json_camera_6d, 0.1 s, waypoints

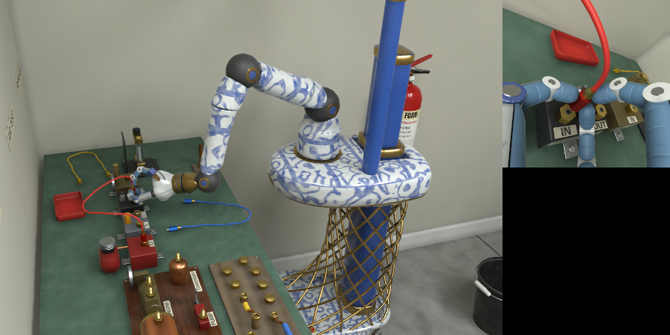R -363 66 1597, -95 12 29, 18 -55 82, 15, tips 0 -18 132, 13 7 131, -12 8 131. Base. Camera 1750, 2 -88 -48
{"arm": {"position": [-0.363, 0.066, 1.597], "rotation": [-0.254, -0.826, -0.504, 0.177, -0.552, 0.815], "gripper": 0.015, "thumb": [0.000, -0.018, 0.132], "index": [0.013, 0.007, 0.131], "middle": [-0.012, 0.008, 0.131]}, "base": [0.000, 0.000, 0.000]}

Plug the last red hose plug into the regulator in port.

{"arm": {"position": [-0.363, 0.074, 1.601], "rotation": [-0.253, -0.826, -0.504, 0.176, -0.552, 0.815], "gripper": 0.001, "thumb": [0.000, -0.012, 0.129], "index": [0.012, 0.003, 0.129], "middle": [-0.012, 0.003, 0.130]}, "base": [0.001, 0.000, 0.000]}
